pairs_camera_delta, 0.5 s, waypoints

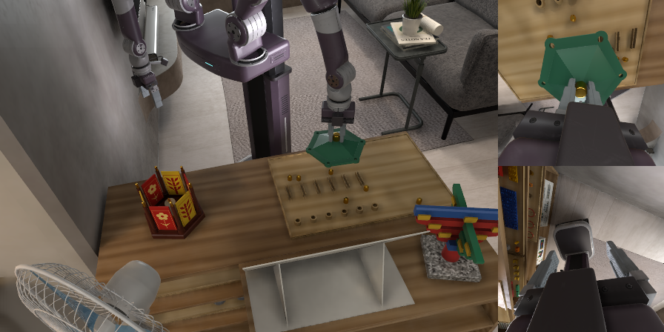R -381 -264 1507, 9 71 70, -63 -50 59, 94. L 276 -93 1215, 11 71 70, -97 -7 22, 23. Base. Camera 996, -10 -71 -70

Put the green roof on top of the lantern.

R: position x=+0 y=+0 z=+0 | L: position x=-192 y=+35 z=-45 rotation rx=+0.2 ry=+2.3 rz=+3.1 grip=-10 | base forward=+0 left=+0 turn_left=+0.0
